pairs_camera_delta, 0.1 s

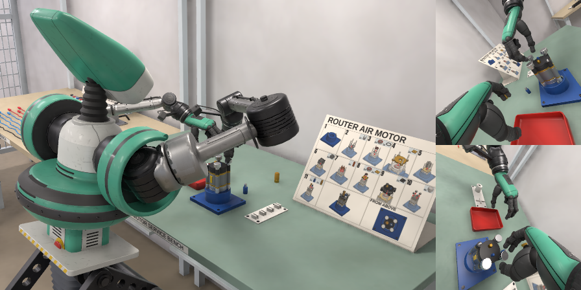R 32 34 1538, 1 95 33, 9 -33 94, 29, tips 15 25 124, 24 69 126, 6 69 125, -10 40 66, -22 39 59. L -25 15 1710, 31 93 21, -86 19 47, 68, tips 15 -5 125, 24 -88 125, 6 -88 125, -10 -40 66, -22 -39 60. Base. Camera 722, 1 -94 -34

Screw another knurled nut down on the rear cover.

R: position x=+1 y=+0 z=+1 rotation rx=+0.2 ry=-20.9 rz=-6.8 grip=-1 thumb thumb_x=+0 thumb_y=+0 thumb_z=+0 index index_x=+0 index_y=+0 index_z=+0 middle middle_x=+0 middle_y=+0 middle_z=+0 ring ring_x=+0 ring_y=+0 ring_z=-1 little little_x=+0 little_y=+0 little_z=+0 | L: position x=+0 y=+0 z=+0 grip=+1 thumb thumb_x=+0 thumb_y=+1 thumb_z=+0 index index_x=+0 index_y=+0 index_z=+0 middle middle_x=+0 middle_y=+0 middle_z=+0 ring ring_x=+0 ring_y=+0 ring_z=+0 little little_x=+0 little_y=+0 little_z=+0 | base forward=+0 left=+0 turn_left=+0.0
